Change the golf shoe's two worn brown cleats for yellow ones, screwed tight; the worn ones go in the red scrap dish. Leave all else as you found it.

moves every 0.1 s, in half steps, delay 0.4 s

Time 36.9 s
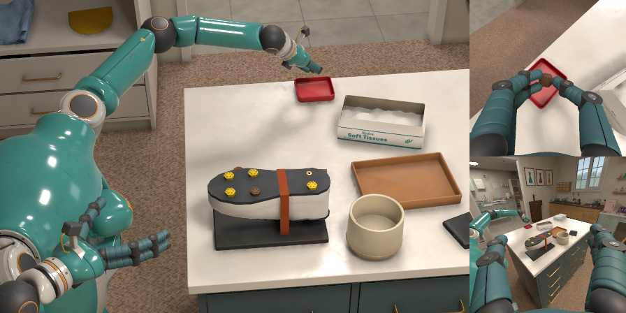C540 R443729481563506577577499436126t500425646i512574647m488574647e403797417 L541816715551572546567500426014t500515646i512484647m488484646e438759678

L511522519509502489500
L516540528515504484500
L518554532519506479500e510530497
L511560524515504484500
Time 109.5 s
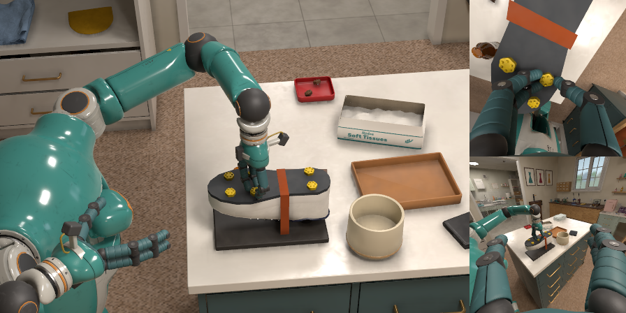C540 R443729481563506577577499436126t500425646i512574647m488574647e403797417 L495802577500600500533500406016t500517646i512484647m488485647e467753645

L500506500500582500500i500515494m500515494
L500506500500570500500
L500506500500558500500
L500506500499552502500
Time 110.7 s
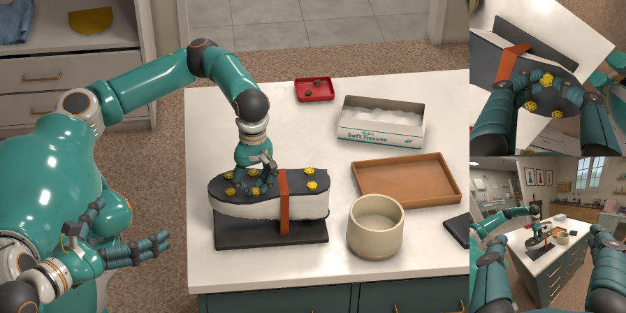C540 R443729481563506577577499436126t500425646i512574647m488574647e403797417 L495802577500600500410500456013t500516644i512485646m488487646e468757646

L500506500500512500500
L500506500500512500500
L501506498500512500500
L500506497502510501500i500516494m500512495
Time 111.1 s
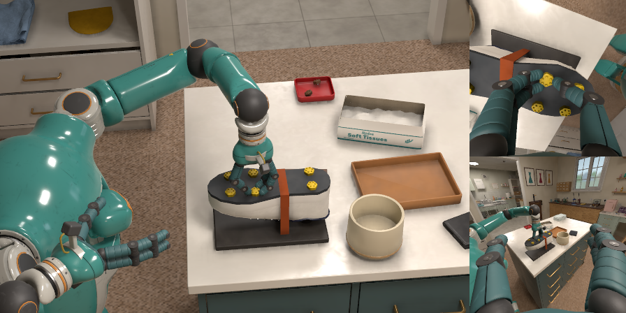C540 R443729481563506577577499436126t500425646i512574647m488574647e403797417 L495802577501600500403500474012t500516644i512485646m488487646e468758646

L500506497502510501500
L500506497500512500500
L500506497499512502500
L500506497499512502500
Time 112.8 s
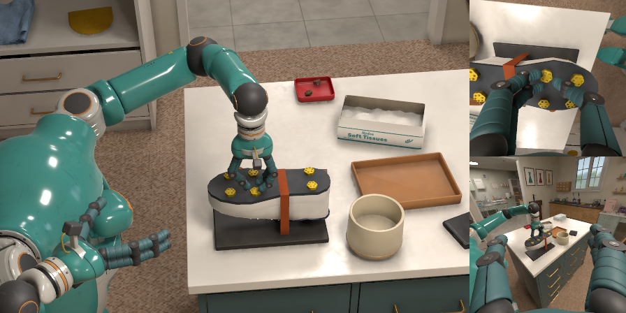C540 R443729481564507577577499436126t500425646i512574647m488574647e403797417 L494797577501600498400501491014t500516644i512483646m488488645e468756646

L452434515477432494500i500491500m500489500
L463452511484454498500t500504500
L475470508490474500500
L489488504494488501500
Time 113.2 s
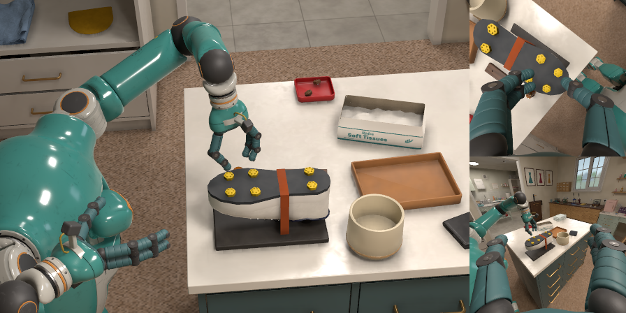C540 R443729481563506577577499436126t500425646i512574647m488574647e403797417 L485780580517598489421507439047t500533645i512468647m488470647e460747655

hold
hold
hold
hold
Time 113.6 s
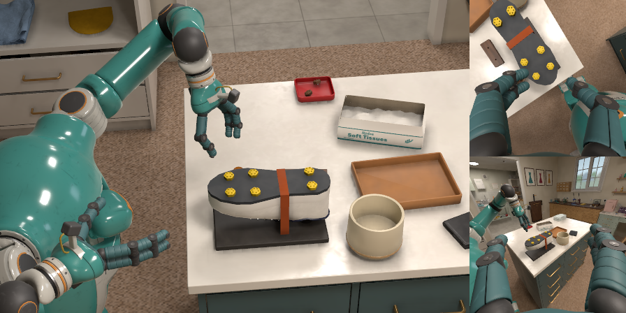C540 R443729481563506577577499436126t500425646i512574647m488574647e403797417 L478770583523596484443500418060t500539646i512462647m488462646e453741661

hold
hold
hold
hold
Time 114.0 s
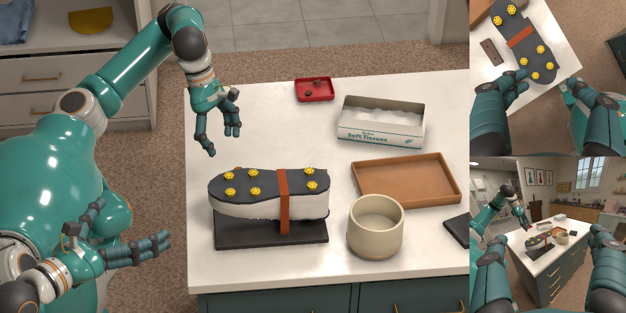C540 R443729481563506577577499436126t500425646i512574647m488574647e403797417 L478770583523596484444500417060t500539645i512462647m488462646e452741661

hold
hold
hold
hold
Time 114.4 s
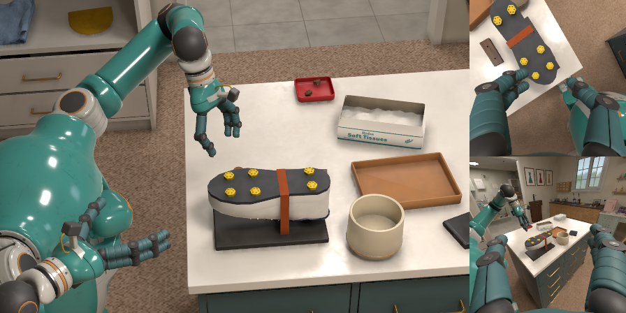C540 R443729481563506577577499436126t500425646i512574647m488574647e403797417 L478770583523596484444500417060t500539645i512462647m488462646e453741661

done
